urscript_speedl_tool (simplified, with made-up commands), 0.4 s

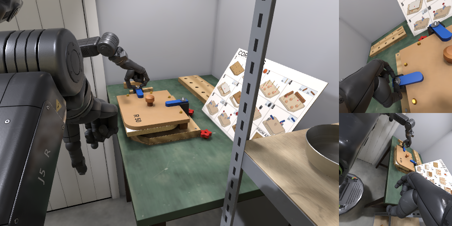R -144 267 347, 0 100 0, 3 0 100, 35, tips 15 12 124, 15 81 125, 6 43 75, -10 40 67, -21 39 59. L -136 397 970, 0 100 -3, -84 -2 -54, 8, tips 18 -31 107, 18 -64 108, 6 -45 64, -10 -42 58, -21 -41 52. Base. Camera 492, 0 47 88, 100 -1 0

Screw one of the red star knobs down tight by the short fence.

right: speedl(in_tool([0.000, 0.000, 0.000, 0.00, 0.00, 0.00]), a=5)
right: rq_move(163)
right: set_thumb([0.000, 0.000, 0.000])
right: set_index([0.000, 0.000, 0.000])
right: set_middle([0.000, 0.000, 0.000])
right: set_ring([0.000, 0.000, 0.000])
right: set_little([0.000, 0.000, 0.000])
left: speedl(in_tool([0.001, -0.002, -0.021, 0.00, 0.00, 0.00]), a=5)
left: rq_move(203)
left: set_thumb([-0.002, 0.018, 0.000])
left: set_index([-0.003, -0.016, 0.000])
left: set_middle([0.000, 0.003, 0.017])
left: set_ring([0.000, 0.008, 0.008])
left: set_little([0.002, 0.005, 0.008])
set_base([0.000, 0.000, 0.000])
